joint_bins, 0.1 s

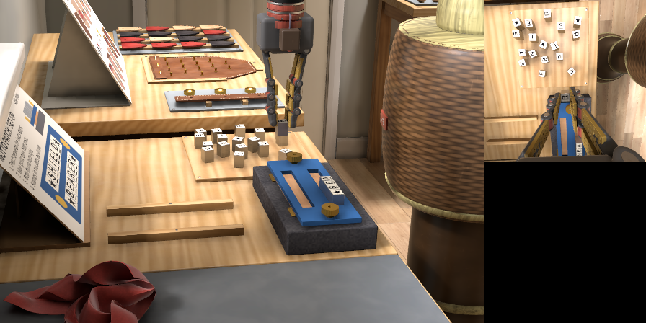R joints -25 10 39 109 -2 23 -72, 422 178 115, 0 -2 -100, -99 -16 0, 18. Torso joints 261. Camera 527 1555 555, -2 -93 -36, -100 2 1

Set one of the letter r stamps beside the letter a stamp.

117 129 128 126 128 129 139 24 128
